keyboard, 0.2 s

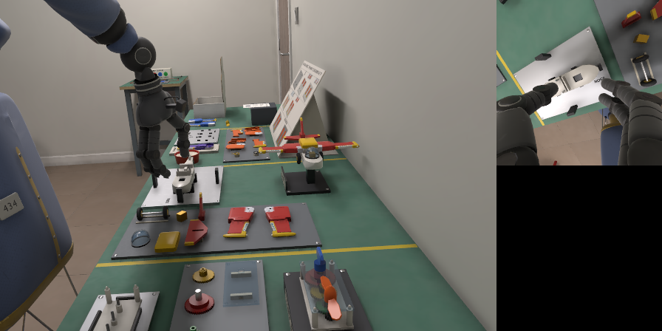R -206 301 984, 14 98 15, -47 20 -86, 75, tips 0 -49 176, 15 48 178, -15 48 178. Base. Camera 398, -2 32 95, 100 6 0

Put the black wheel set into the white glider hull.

> a6 s29 i1 e13 j3
